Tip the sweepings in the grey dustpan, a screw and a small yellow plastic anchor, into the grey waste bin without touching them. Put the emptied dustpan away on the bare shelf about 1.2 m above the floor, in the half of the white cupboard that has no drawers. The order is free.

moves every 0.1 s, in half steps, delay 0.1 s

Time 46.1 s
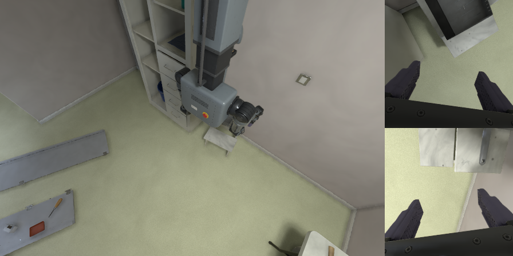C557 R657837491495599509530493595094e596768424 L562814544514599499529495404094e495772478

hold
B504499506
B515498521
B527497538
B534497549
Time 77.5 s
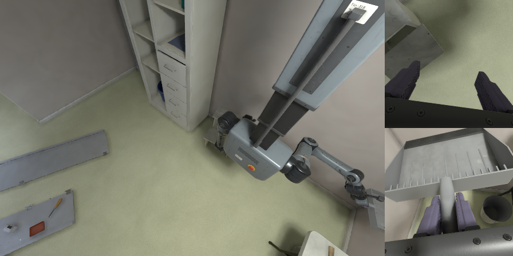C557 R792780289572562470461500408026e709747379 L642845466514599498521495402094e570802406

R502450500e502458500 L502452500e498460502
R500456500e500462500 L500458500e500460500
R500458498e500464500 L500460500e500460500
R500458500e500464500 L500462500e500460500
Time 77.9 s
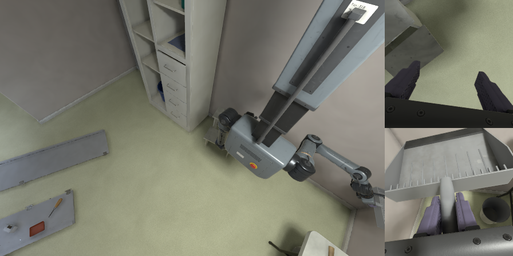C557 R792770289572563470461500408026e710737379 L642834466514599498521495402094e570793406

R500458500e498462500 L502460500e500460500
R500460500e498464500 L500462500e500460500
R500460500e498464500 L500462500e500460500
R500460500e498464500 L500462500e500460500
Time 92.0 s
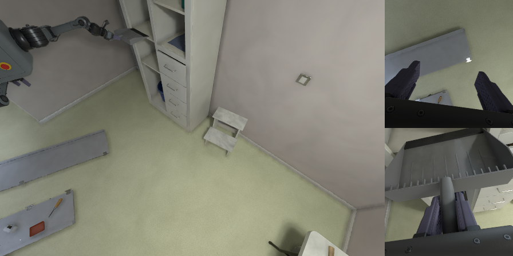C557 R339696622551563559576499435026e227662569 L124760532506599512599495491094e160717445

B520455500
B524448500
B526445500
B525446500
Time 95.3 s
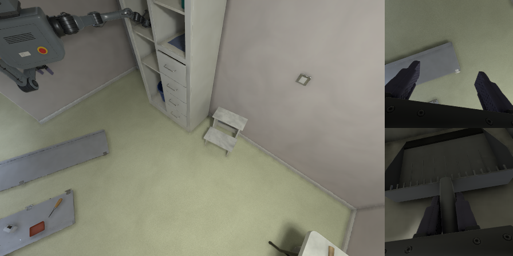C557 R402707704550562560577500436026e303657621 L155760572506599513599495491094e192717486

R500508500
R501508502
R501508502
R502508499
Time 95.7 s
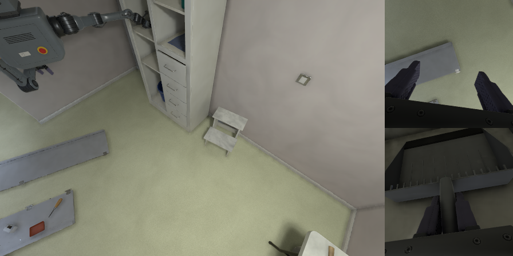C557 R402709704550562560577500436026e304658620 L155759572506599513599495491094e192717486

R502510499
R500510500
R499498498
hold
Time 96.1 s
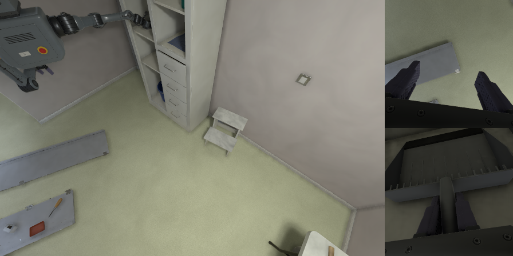C557 R402710704551561561577500436026e303659620 L155760572506599513599495491094e192717486

hold
hold
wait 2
R501500502500500500540
R501500502500500500540
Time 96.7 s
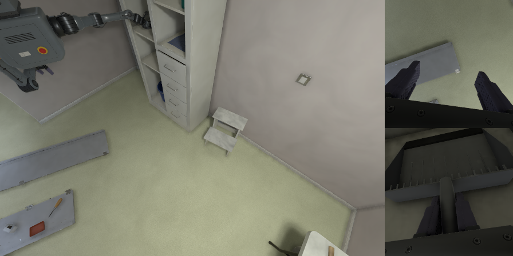C557 R402710704550562560577500436026e304658620 L155759572506599513599495491094e192717486

R500500500500500500540
R500500500500500500540
R500500500500500500540
R498500501500500500536
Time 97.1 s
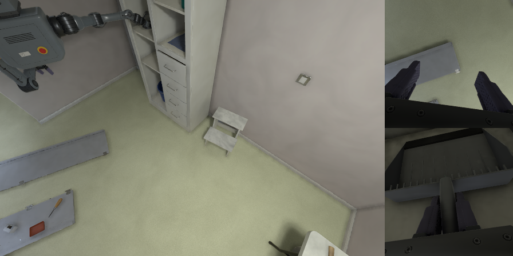C557 R402709704550562560577500436034e304658620 L155759572506599513599495491094e192717486

hold
R500500500
R499498496
R492490490
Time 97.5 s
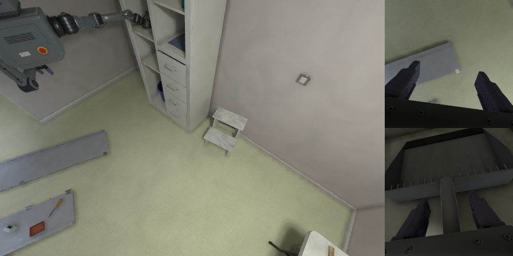C557 R402709704550562560577500436070e304658620 L155760572506599513599495491094e192717486

R482480481
R474470471
R465462460
R457460448
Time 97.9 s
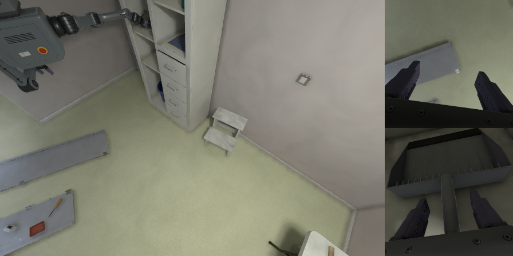C557 R398705700550562560577500436070e297658621 L155760572506599513599495491094e192717486

R449466438
R442478432
R439488429
R438494427
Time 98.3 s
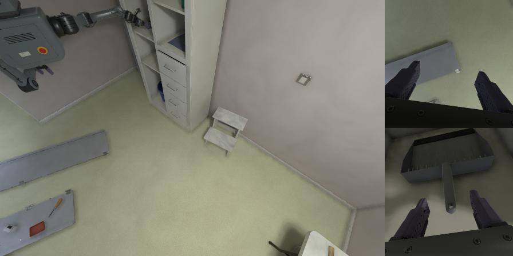C557 R387698687550562560577500436070e280658619 L155760572506599513599495491094e191717486

R440494429
R448494436
R457496450
R469498463
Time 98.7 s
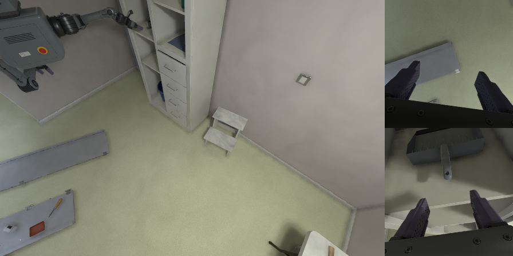C557 R374696672550562560577500436070e264660613 L155760572506599513599495491094e191717486

R480500476
R491500488
hold
hold
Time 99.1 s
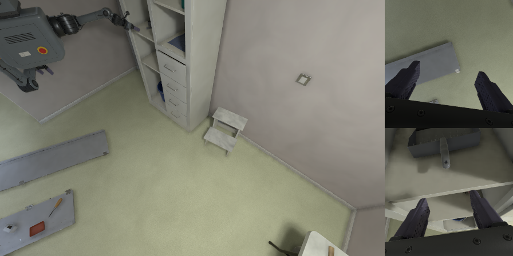C557 R370696666551562560577500436070e259660611 L155759572506599513599495491094e192717486

hold
hold
hold
hold
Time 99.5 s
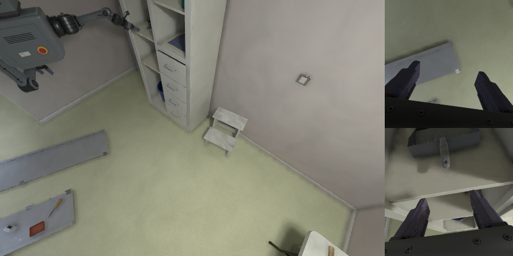C557 R370696666550562560577500436070e259660611 L155759572506599513599495491094e192717486

hold
hold
hold
hold
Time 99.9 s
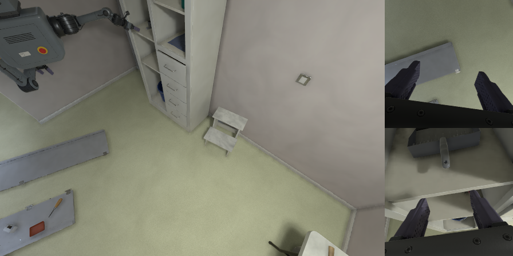C557 R370696666550562560577500436070e259660611 L155760572506599513599495491094e192717486

done
